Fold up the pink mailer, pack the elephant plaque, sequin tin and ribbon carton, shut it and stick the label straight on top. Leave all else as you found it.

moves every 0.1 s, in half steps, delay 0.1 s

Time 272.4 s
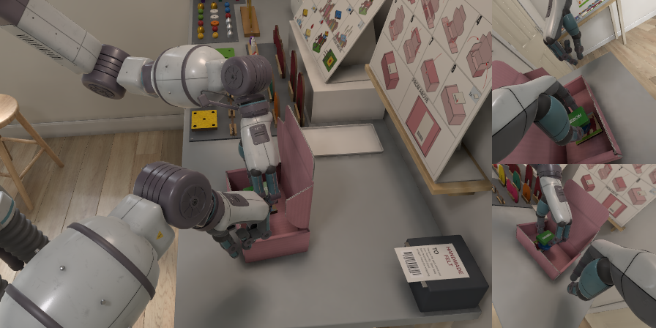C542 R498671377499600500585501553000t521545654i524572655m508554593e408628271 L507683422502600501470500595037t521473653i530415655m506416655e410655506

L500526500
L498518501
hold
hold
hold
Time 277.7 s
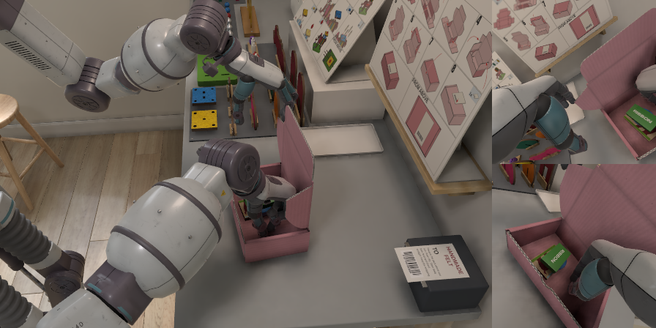C542 R512693406494599487584512553000t521545654i525567654m508554593e427645306 L510658458500600503401500486086t521496654i530389655m506389655e399662502

R499530498i499505501 L506502481
Ri499508502
Ri498510503
Ri498512503
Ri498513504
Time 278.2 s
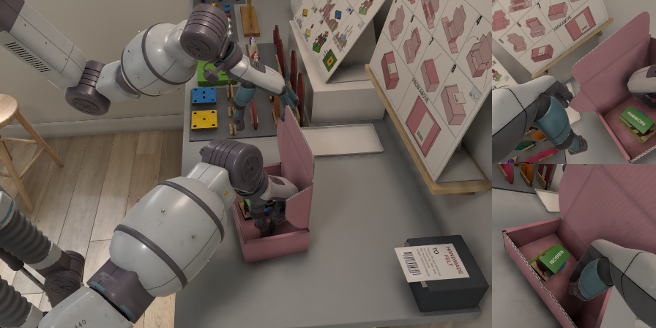C542 R513694406493599488584512553000t521545654i525565653m508554593e428645307 L510659456499600503401500486086t521496654i530389655m506389655e399662500

Ri498514504
Ri498515504 L505494502
L507494501
Ri497516504
Ri497517505 L504498500
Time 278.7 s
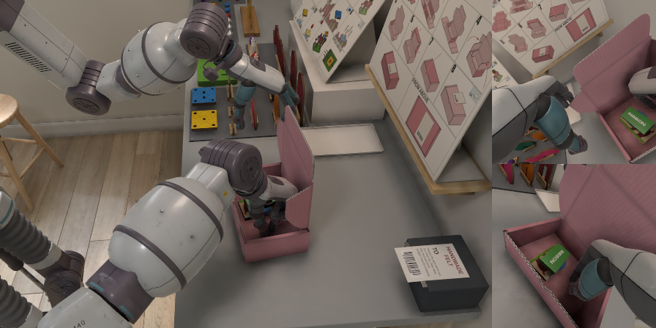C542 R513694406493599488584512553000t521545654i525566653m508554593e428645306 L511658456500600503401500487086t521496654i530389655m506389655e400662500

Ri497518505
Ri497520505
Ri497521504 L499500498499500498500
Ri497522504 L479504491500500491500
L463508486501502486500
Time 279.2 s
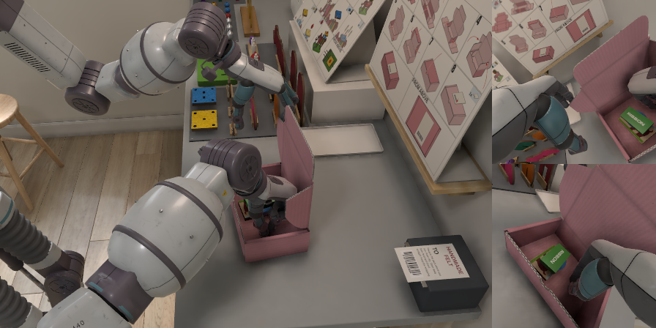C542 R513693406493599488584512553000t521545654i525566654m508554593e428645306 L509658455503600503401503486086t521496654i530389655m506389655e397663501

Ri496524504 L456512483503504480500
Ri496525504 L459514479503506476500
Ri496525504 L463516470503510471500i500502500
Ri496525504m500500501 L473516462502514470500
Ri496526503 L487518459502518470500i501503500
